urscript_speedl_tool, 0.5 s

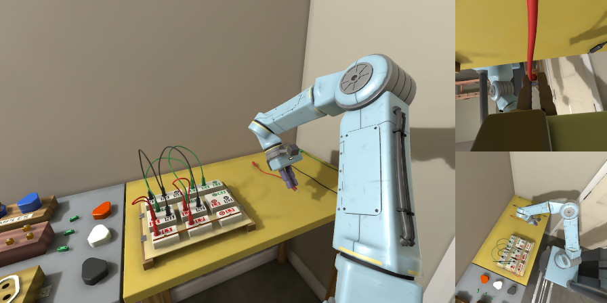R 176 355 537, 35 76 -54, 84 0 55, 10. Camera 426, -2 41 91, 100 4 0

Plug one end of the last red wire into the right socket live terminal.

speedl(in_tool([-0.008, -0.101, -0.069, -0.11, 0.65, -0.20]), a=5)
rq_move(255)
